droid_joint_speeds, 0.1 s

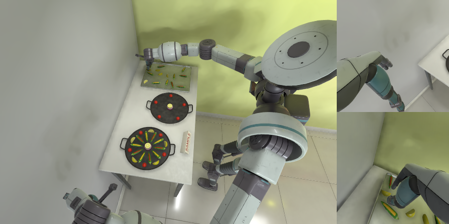R joints 92 35 -88 55 45 -83 111, 922 -452 926, 12 0 -99, 15 -99 1, 14, tips 22 34 154, 23 81 155, 8 55 93. L joints 35 65 11 95 65 -84 0, 639 659 1150, 0 0 -100, -100 0 0, 119, tips 21 13 152, 30 -130 154, 6 -130 154. Torso joints 523. Base. Camera 333 611 1925, 19 -54 -82, -93 -37 3

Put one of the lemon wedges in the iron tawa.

[-0.03, -0.14, 0.01, -0.31, 0.00, 0.11, -0.08, 0.91, 0.001, 0.009, -0.005, 0.001, -0.009, 0.001, 0.000, 0.000, 0.000, 0.02, 0.00, -0.02, -0.02, 0.00, 0.00, -0.01, 0.00, 0.000, 0.000, 0.000, 0.000, 0.000, 0.000, 0.000, 0.000, 0.000, 0.000, 0.000, 0.000, 0.00]
